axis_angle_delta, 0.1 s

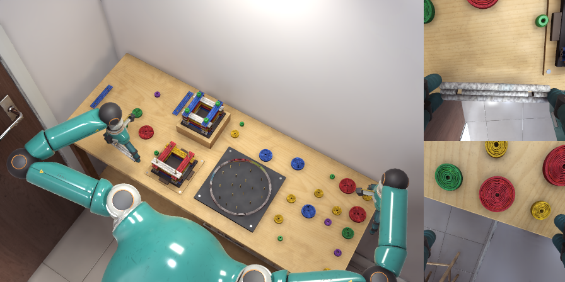R 549 -420 86, 1 0 -100, 92 40 1, 126, tips 0 -74 145, 12 72 146, -12 73 146. L 288 413 90, 0 0 -100, -11 -99 0, 115, tips 0 67 146, 12 -65 147, -12 -65 147. Base. Camera -199 -310 1612, 39 27 -88, 54 -84 -2

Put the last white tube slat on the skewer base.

right position: 0.0 0.0 -0.1; thumb: 0.0 0.0 0.0; index: 0.0 0.0 0.0; middle: 0.0 0.1 0.0
left position: 1.8 -3.2 3.2; rotation: -0.04 0.27 0.96 1.9; gripper: 10.0; thumb: 0.0 -0.9 0.2; index: 0.0 0.7 0.1; middle: 0.0 0.7 0.2
base: 0.0 0.0 0.0
